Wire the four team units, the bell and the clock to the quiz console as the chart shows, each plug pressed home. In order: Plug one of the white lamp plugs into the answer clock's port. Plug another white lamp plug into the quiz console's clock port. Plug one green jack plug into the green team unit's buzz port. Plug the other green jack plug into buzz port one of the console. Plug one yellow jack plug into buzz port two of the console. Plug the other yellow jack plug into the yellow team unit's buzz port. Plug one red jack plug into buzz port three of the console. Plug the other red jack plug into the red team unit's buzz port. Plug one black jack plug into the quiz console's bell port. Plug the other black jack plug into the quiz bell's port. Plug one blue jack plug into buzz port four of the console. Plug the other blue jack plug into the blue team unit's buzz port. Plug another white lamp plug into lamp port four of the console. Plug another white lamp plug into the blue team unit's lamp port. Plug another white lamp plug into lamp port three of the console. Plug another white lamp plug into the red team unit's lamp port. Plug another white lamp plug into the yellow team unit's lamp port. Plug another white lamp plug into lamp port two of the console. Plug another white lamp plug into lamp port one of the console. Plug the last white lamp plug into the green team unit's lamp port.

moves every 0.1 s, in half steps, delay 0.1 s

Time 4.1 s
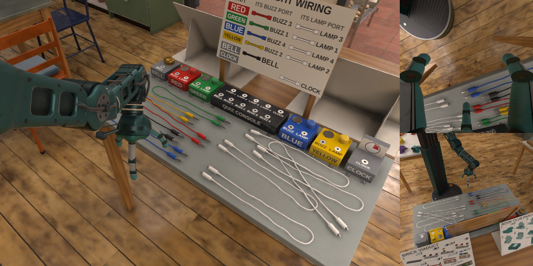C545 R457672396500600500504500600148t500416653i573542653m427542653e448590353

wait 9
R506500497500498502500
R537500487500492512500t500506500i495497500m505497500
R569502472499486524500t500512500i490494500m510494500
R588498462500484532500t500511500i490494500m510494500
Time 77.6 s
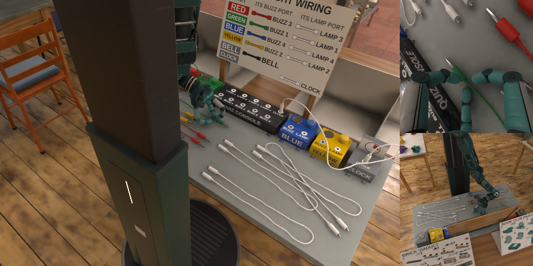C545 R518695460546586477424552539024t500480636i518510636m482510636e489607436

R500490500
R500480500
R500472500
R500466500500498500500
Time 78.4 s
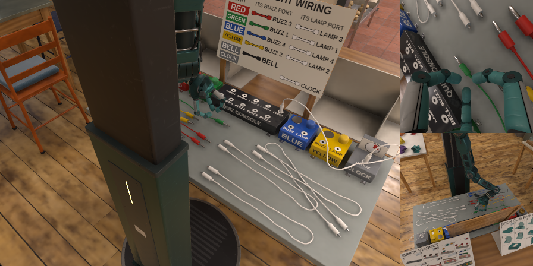C545 R517686460545586477418550527024t500481636i518510636m482510636e491610425

R494480501483468510500
R496484499483468510500
R494488501483468510500
R494492501486468512500
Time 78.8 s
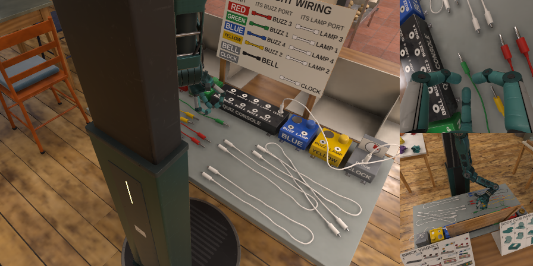C545 R516683460543587476411545501024t500481636i518510636m482510636e493612418

R496496501484468512500
R496500501484468512500
R496502503483468510500
R496502503483468510500
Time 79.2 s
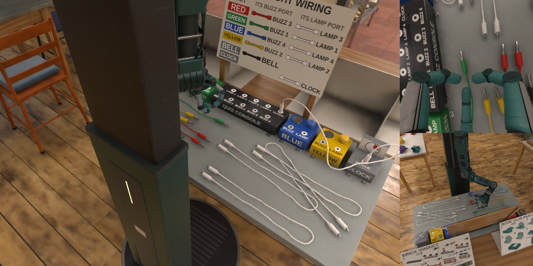C545 R515682461541588476410536475024t500481636i518510636m482510636e494612413

R496502503482468513500
R494502503482470513500
R494500501483470510500
R496498501483468510500
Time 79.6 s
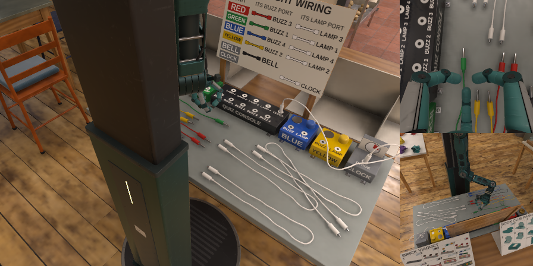C545 R514682461540588473416523452024t500481636i518510636m482510636e495612410

R496496499483468510500
R494496499483468510500
R494496497485468510500
R494496497485468510500
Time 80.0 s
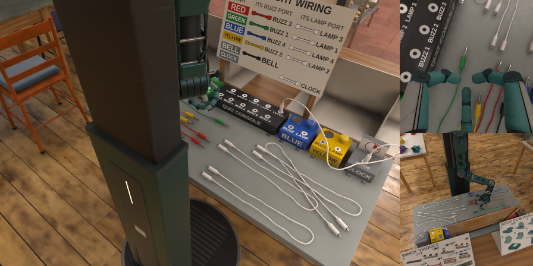C545 R513682461540587472428511431024t500481636i518510636m482510636e496612406

R494498497485468510500
R494500499485466510500
R496502499483468510500
R496504501483468510500
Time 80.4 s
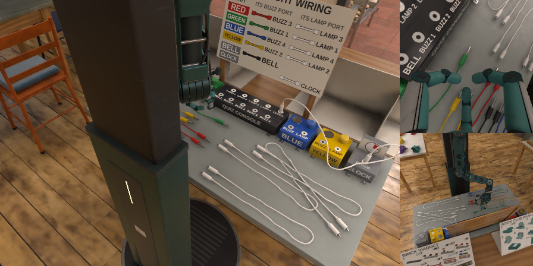C545 R511681460541587472447497415024t500481636i518510636m482510636e498612402

R497506505483468510500
R499508506485468510500
R503508510485468510500
R506510511485468510500
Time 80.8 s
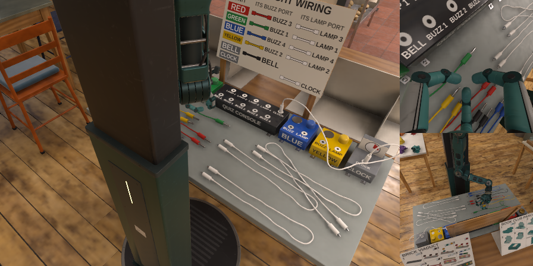C545 R511683461542586471468484407024t500481636i518510636m482510636e498612400

R508508513487472508500
R508508511491480505500
R503504508496488503500
R501502504
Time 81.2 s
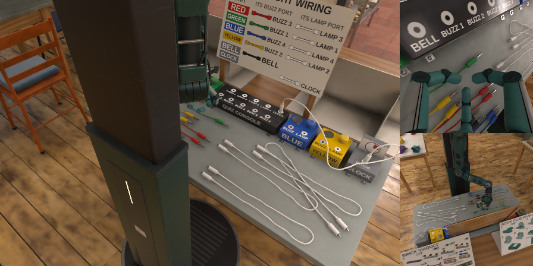C545 R512684464543586471486474404024t500481636i518510636m482510636e497612401

R500502500
hold
hold
hold
R521522489
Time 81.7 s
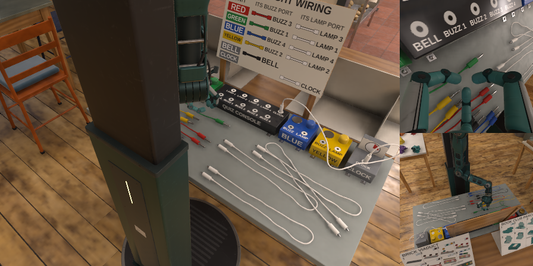C545 R512685464543586472487475404024t500481636i518510636m482510636e497612401

R537542479500502500500
R537546477
R524536485
R515526490
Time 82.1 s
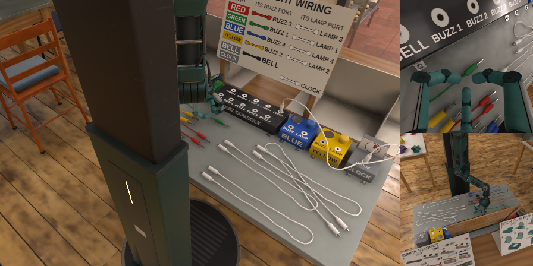C545 R518691461542586471486474404024t500481636i518510636m482510636e497612400

R507518495
R504512497
hold
R500502500
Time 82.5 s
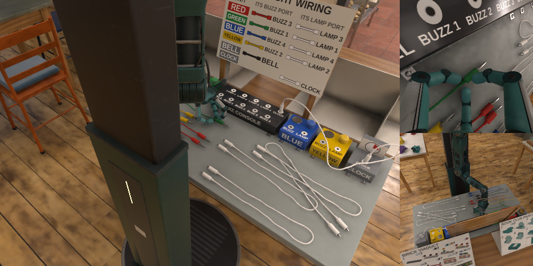C545 R520696459543586471486474404024t500481636i518510636m482510636e496612400

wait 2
Rt500502500i498499500m502499500
Rt500504500i496498500m504498500
R500502500t500504500i496498500
Rt500504500i496498500m504498500
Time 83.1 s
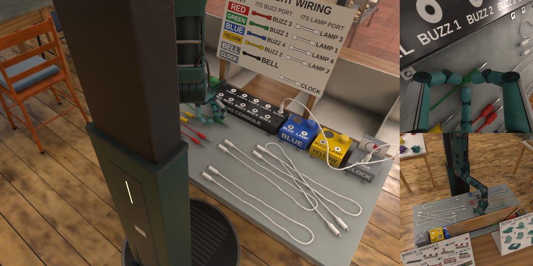C545 R520696459542586471486474404018t500483636i515509636m485509636e496612400

Rt500504500i500500501m504498500
Ri501500500m504498500
Rt500504500m504498500
Rt500499500m504498500
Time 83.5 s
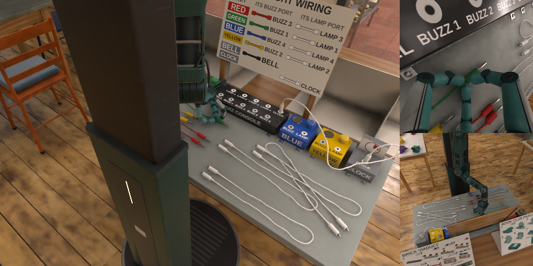C545 R520696459543586471486475404012t500487636i515509636m489506636e496612400

Rm504498500
Rt500503498i495497497m504498497
hold
hold
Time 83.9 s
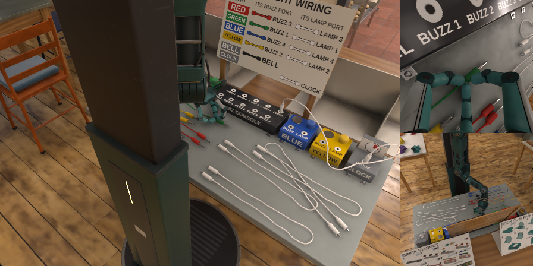C545 R520696459543586471486475404009t500488636i514508635m491505636e496612400

Ri497498499m503498497
Rt500504498i497498499m504497497
Ri496498499m505497496
Rt500505497m506497495
R500500500t500506497i495497499m507496495
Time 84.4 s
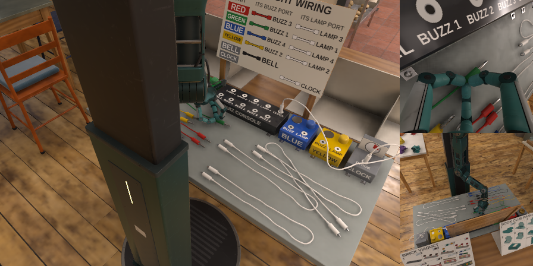C545 R520696459543586471486475404006t500489636i511506633m491505636e496612400

Rt500506496i495497498m508495494
hold
Rt500508495i495497498m510494493
R500498500t500508495i496498498m511494492
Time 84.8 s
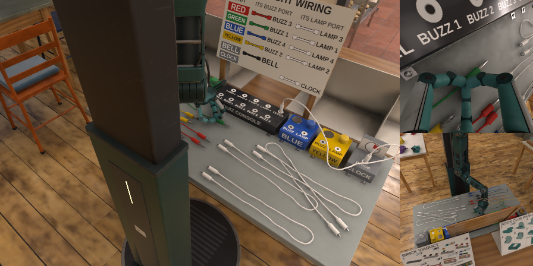C545 R520696459543586471486474404002t500490636i507504632m491505636e496612400

R500494500
R500488500t500510494i495497497m512493490
R500476500t500510493i494497496m513492489
R500468500
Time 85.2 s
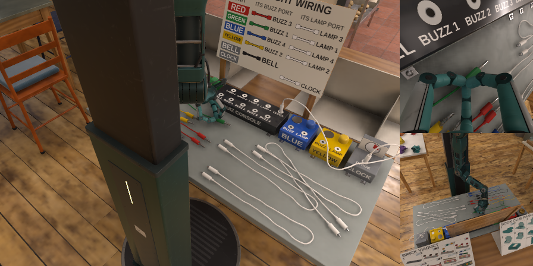C545 R520694459543586471486475404001t500490637i506504632m491505637e496612400

R500476500t500511492i493496495m515491488
hold
Rt500512491i492495494m516491486
hold
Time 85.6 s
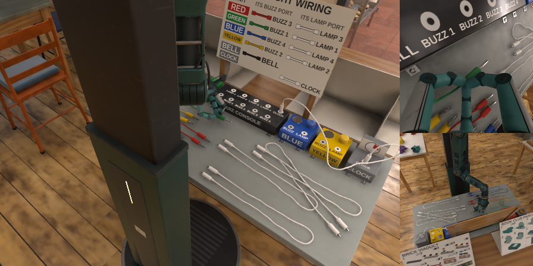C545 R520690459543586471486475404001t500491637i506504632m492505637e497612398

Rt500514490i490494493m517490485
Ri490494492m518490484
R500496500502502500500t500515489i489494491m519489483
R494484497510510499500
R489470493520520497500t500516487i488493489m520488481
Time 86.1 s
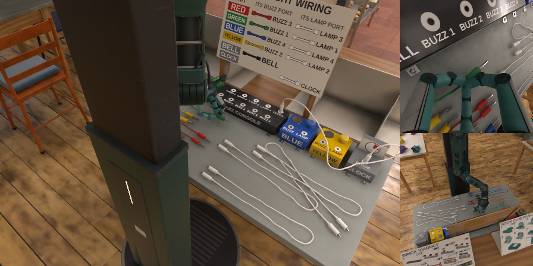C545 R520690459543586471486475404000t500491637i506503633m492505638e497612398

R487464496526526496500
R490466499528526498500t500517486i487492488m521488479
R494468503528526498500
R499472506526526498500t500518486i486492487m522487478
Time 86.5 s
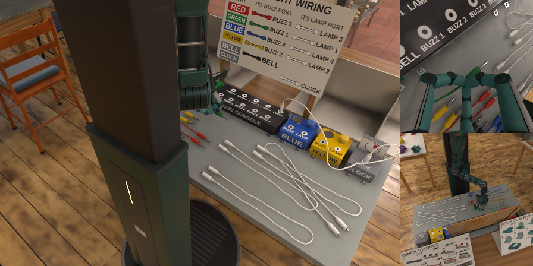C545 R518684459540589480470492405000t500491637i506503633m492505638e498611392

R502476514526526498500
R504478518526526498500t500519485i485491486m523487477
R509480519526528498500t500519484i484491485m524486475
R511482521526528498500
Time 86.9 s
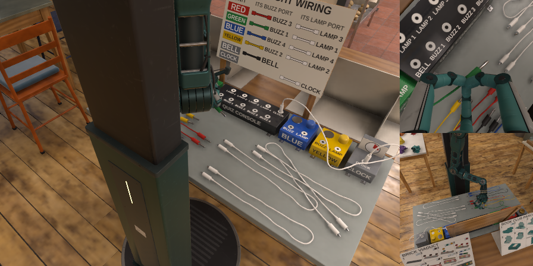C545 R518678462537592491451512414000t500491637i506503633m492505638e499610389

R511484521524528499500t500520483i483490483m525486474
R513484522524526499500
R513484522526526500500
R513482520526526500500
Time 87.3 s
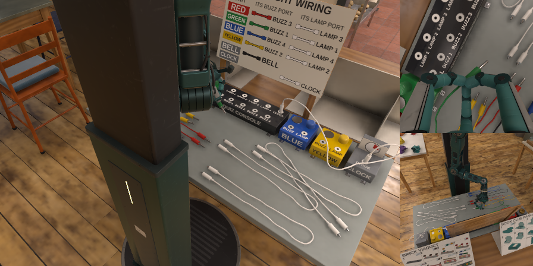C545 R520675466537593500437525427000t500491638i505503633m492505638e499611390

R515480520526526500500
R515478520528526500500
R515478518528526500500
R515478518527526502500
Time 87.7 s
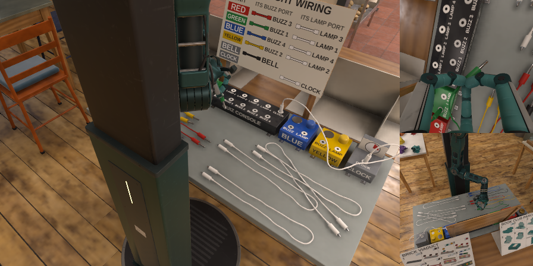C545 R523671471537592511424537446000t500491638i505503633m492505638e499611391

R517478518527526502500
R519478518527526502500
R519478518528526500500
R519478520528524500500
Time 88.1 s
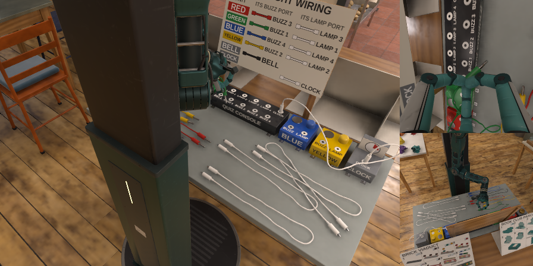C545 R527665476539589523415544473000t500491638i505503633m492505638e498611393

R519478520527524502500
R521478519527526502500
R521478519529526502500
R521478519529524502500
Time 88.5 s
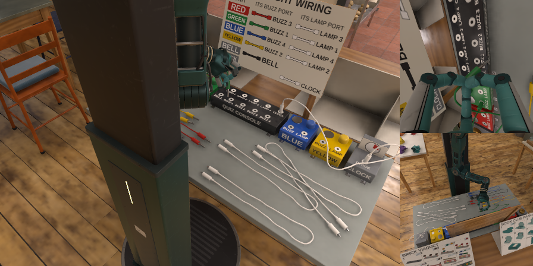C545 R531661479542585532411546494000t500491638i505503633m492505638e497611395

R521476517529524502500
R520480515529524502500
R517504506529522502500
R514532498527520502500
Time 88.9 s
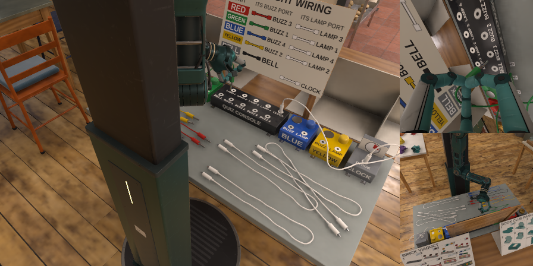C545 R535656483547578542412543519000t500491638i505503633m492505638e497612397

R511546492527520504500
R511546492525518505500
R507534495516512502500
R502522500
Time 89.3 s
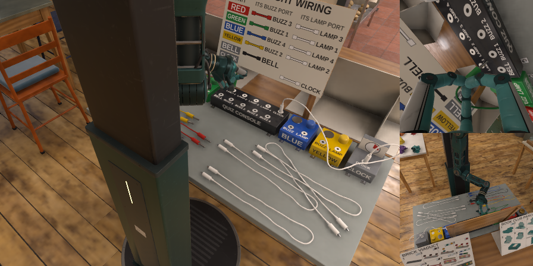C545 R538664483551570549415535539000t500491638i505503633m492505638e496612398

R498512502
R500506500
hold
hold
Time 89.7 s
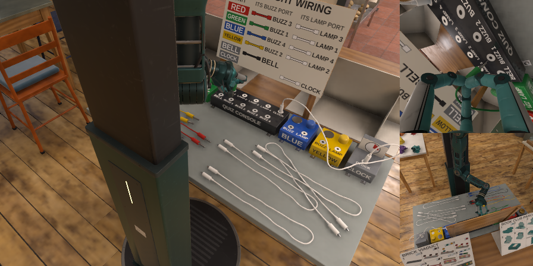C545 R538667483553569550416534542000t500491638i505503633m492505638e496612399

R500500500
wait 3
R498504500
R498510500
R498512500
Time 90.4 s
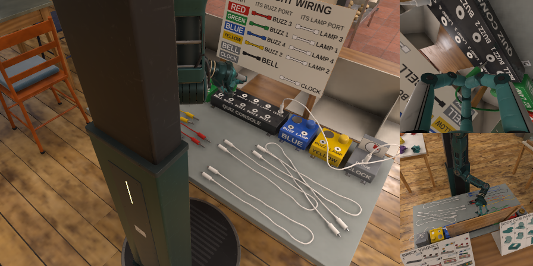C545 R538668483552569550416534542000t500491638i505503633m492505638e496612399

R500512500
R500512500
R500510498
R495508497
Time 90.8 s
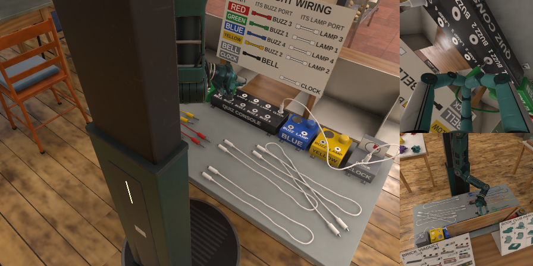C545 R538671483552569550416534542000t500491638i505503633m492505638e496612400

R493506493
R493506491
R493506491
R491506491
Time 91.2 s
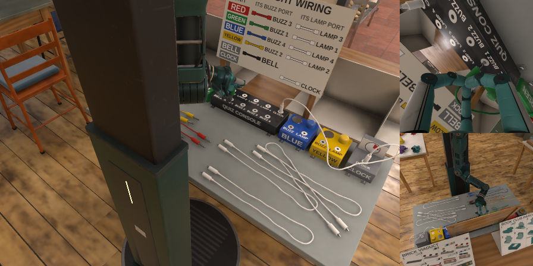C545 R537672482553569550416534542000t500491638i505503634m492505638e497612400

R491506491
R493506493
R495510495
R498512498
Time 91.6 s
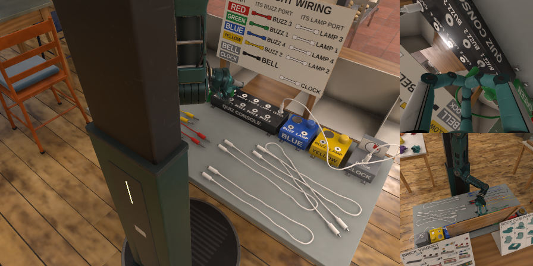C545 R535673480553569550416534542000t500491638i505503634m492505638e497612399

R498514500
R500516500
R500516500
R500516498498500502500
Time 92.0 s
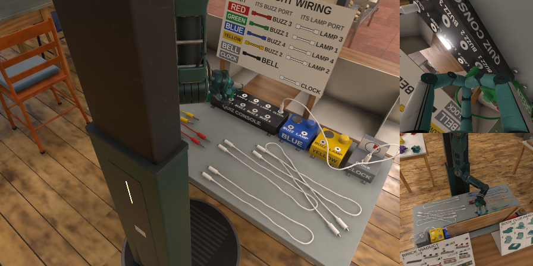C545 R535675480553568550416534542000t500491637i505503634m492505638e497612400

R499520496
R499524496
R500526498
R499524496
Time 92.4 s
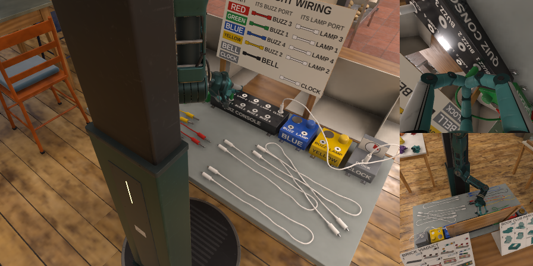C545 R535677480553568550416534542000t500491637i505503634m492505638e497612401

R499520496
hold
hold
R500506498498500500500
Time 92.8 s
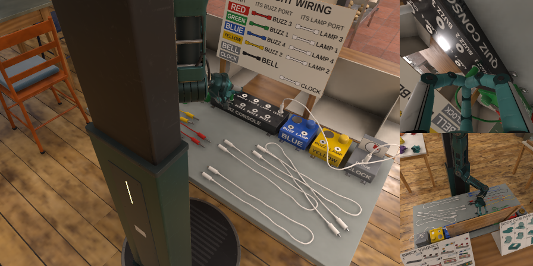C545 R535678480553568551416534542000t500491637i505503634m492505638e497612402

R500498500500500500500t500516487i488493487m520488480
R500496500t500503494i499499496m507496491
R498492498t500492499i510506502m494503498
R488482489t500489499i512507503m491505499
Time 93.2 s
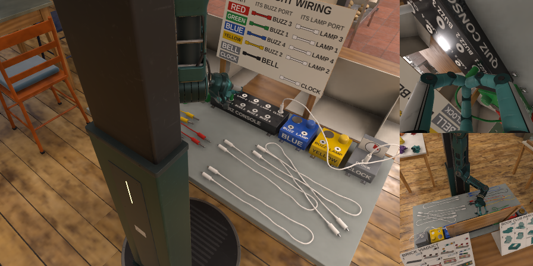C545 R535677480553568551416534542001t500490637i506503633m492505637e497612401

R477472479t500488501m490506500
R468464470t500494500m494504501
R463460469498498500500t500499500
R464474477490488499500
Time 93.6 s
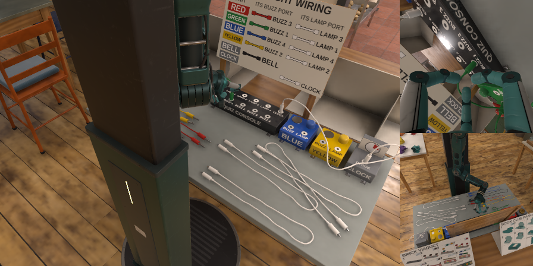C545 R530671475553568551416534542024t500479636i517510636m483510636e498612396

R464494489478478499500
R465506495471474498500t500501500
R467508494471474496500
R467510494471474498500
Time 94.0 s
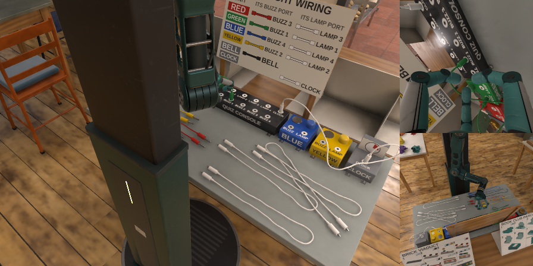C545 R522670473547575547412540524023t500480636i517510636m483510636e502611392

R469510496471474498500
R469510498471472498500
R469510498473472498500
R468512500471472498500
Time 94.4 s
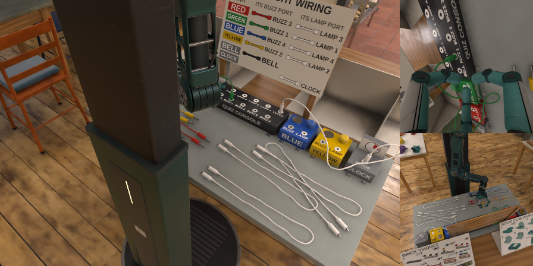C545 R515672472540583539410545498023t500480636i517510636m483510636e503611392

R468512500471474498500
R470512502471474498500
R470514500471474498500
R470514500472474500500
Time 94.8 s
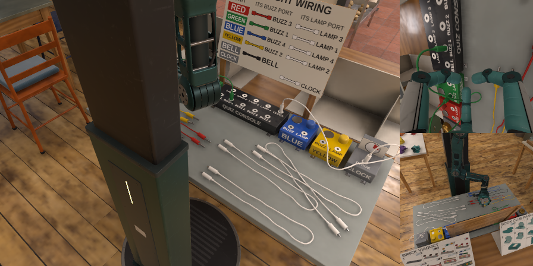C545 R509675471536589528414543472023t500480636i517510636m483510636e503611394

R469510498474474500500
R469510498473472498500
R467510498473472498500
R469510496471472498500
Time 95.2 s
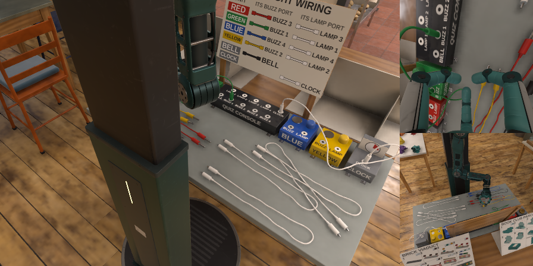C545 R502677471533593517423537448023t500480636i517510636m483510636e502611397

R469510496471472498500
R469510496473472498500
R469508496473474498500
R469508496473474498500
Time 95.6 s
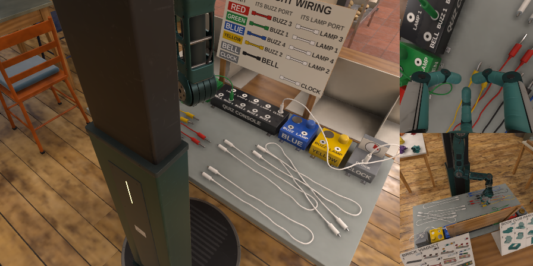C545 R496679469533594505436526427023t500480636i517510636m483510636e500612400

R469510496473472498500
R469510498474472500500
R469510498472472500500
R471508498472472500500
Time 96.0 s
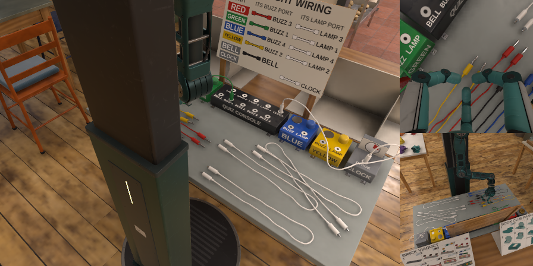C545 R489681468535593493453511413023t500480636i517510636m483510636e498612404

R471508498473472498500
R471508496473472498500
R471508496474472500500
R471508496474472500500
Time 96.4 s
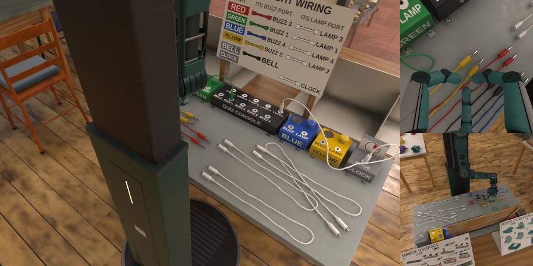C545 R483683467539590482472493404023t500480636i517510636m483510636e494612409

R473508494474474500500
R477506495478478501500
R483504496484482500500
R492502499
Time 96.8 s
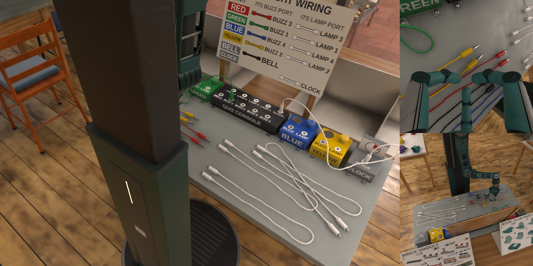C545 R478684466543586474489477403023t500480636i517510636m483510636e491612414

hold
R500502500
hold
hold
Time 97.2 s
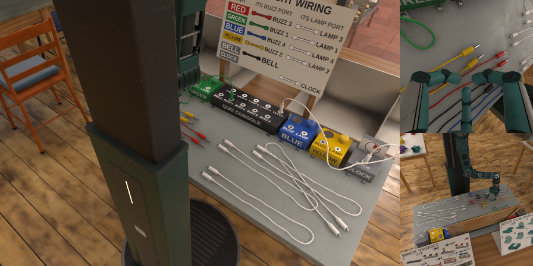C545 R478685466544586474491475404023t500480636i517510636m483510636e490612415

hold
R521510509500506500500
R543522516498512500500
R555528521500516500500
R551526519500516500500
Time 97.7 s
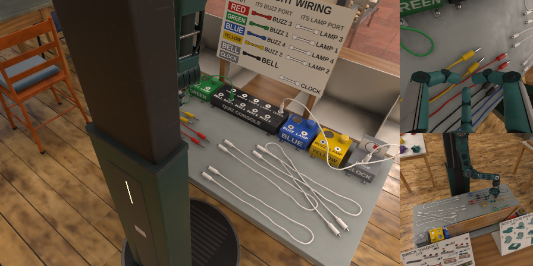C545 R482687467543586471487474404023t500480636i517510636m483510636e490612416

R539528507
R525530494
R515526490502500500500
R507518493
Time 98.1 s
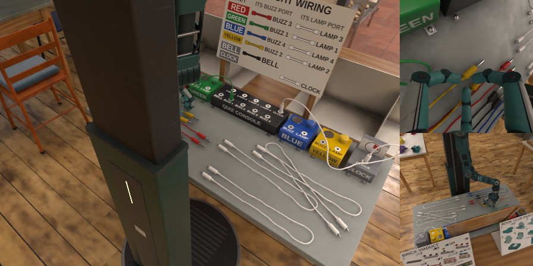C545 R490693469541585468480474406023t500480636i517510636m483510636e491612418

R504512497
hold
R502504500
Rm501500501
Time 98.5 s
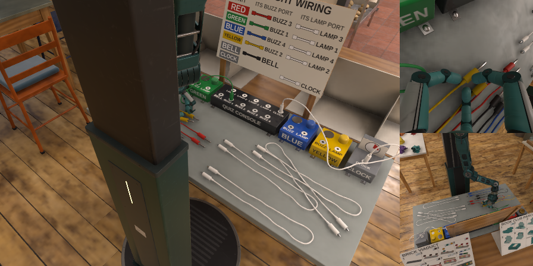C545 R491696468540586468480474405023t500480636i517510636m483510636e491611418

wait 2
Rt500505500i496497500m504498500
R502504500
Rm505497500
R504504499t500504500i495497500
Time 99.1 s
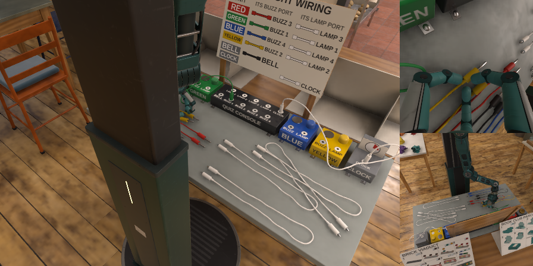C545 R491696468540586468481474405018t500484636i515509637m484509637e491612417

Rt500504500i499500500m505497500
Rt500504500m505497500
Rt500499500m505497500
Ri501500500m505497499
